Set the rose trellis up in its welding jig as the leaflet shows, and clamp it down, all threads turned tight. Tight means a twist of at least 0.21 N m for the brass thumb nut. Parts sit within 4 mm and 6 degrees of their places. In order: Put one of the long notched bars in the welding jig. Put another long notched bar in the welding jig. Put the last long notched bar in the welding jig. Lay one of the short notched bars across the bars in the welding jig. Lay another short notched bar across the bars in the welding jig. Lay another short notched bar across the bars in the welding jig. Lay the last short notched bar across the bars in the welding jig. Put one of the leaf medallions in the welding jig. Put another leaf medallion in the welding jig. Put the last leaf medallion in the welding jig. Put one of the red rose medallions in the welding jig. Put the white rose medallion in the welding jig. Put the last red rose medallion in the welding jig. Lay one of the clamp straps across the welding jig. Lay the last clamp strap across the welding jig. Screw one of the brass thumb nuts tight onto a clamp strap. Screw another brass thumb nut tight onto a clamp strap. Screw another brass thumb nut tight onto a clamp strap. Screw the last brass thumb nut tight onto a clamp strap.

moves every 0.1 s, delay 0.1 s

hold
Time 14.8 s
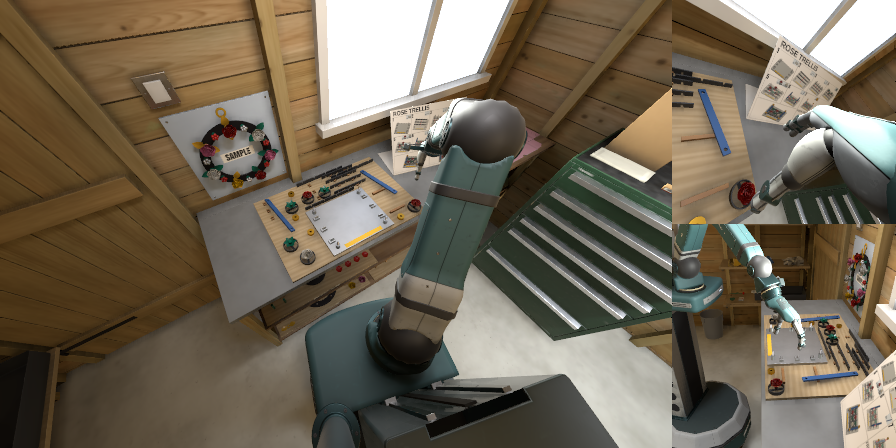C554 R579643421499600500533500594096t515488623i524605624m506606625e549546320 E485554

hold
Ri501500500
Ri502500500m501500500
Rm502500500
Rm502500500
hold
Ri501500500
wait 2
B500500498
B501500492
B502500483
B502500474
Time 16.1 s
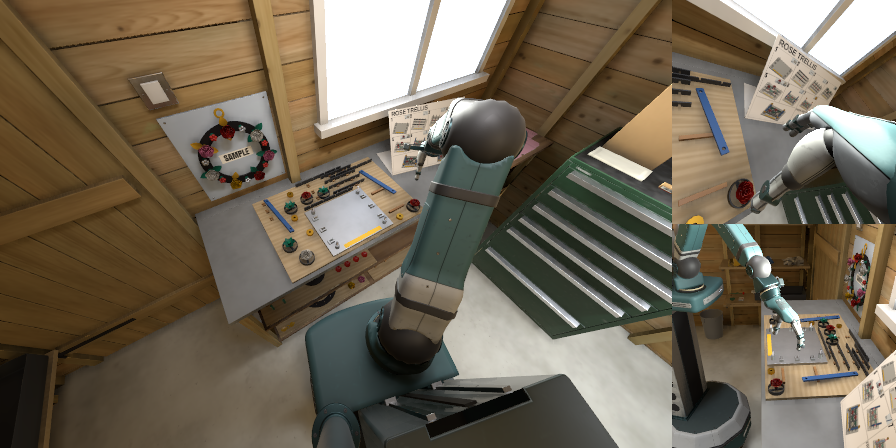C554 R579643421499600500533500594096t515488623i524605624m506606625e548546320 E485554

R501500500 B503500466
B504500459
R501500500 B505500451
B505500444
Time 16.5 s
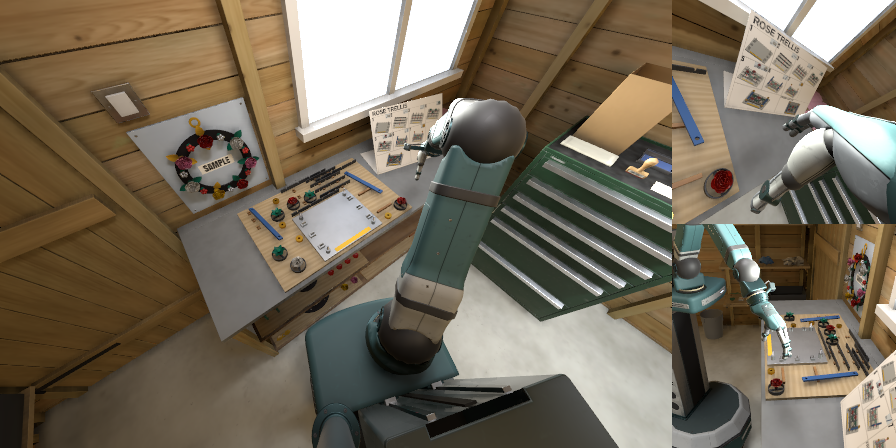C554 R579643421499600500534500594096t515488623i524605624m506606625e548546320 E485554

B506500437
B506500432
R501500500 B507500426
B508499422
